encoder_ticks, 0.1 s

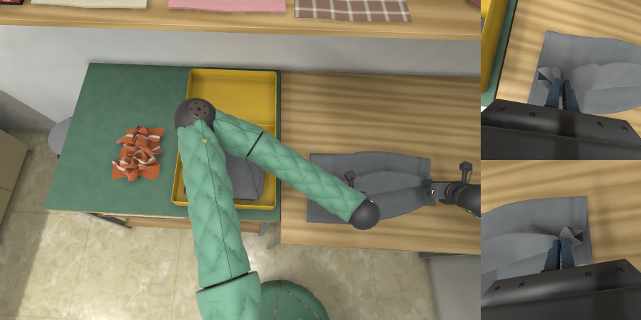R joints 86 58 -100 123 -124 60 -126, 729 -209 98, 47 18 -86, 36 -93 0, 5. L joints 93 38 -107 138 51 -93 118, 581 89 131, 51 13 -85, 25 -97 0, 8. Torso joints 639. Base. Camera 234 311 1046, 34 13 -93, 35 -94 -1
3022,2702,911,3443,633,2727,612,5,3105,2481,831,3617,2627,992,3386,8,639,0,0,2048

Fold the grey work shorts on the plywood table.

2997,2718,908,3458,588,2696,610,7,3079,2462,808,3631,2579,966,3427,7,642,0,0,2048
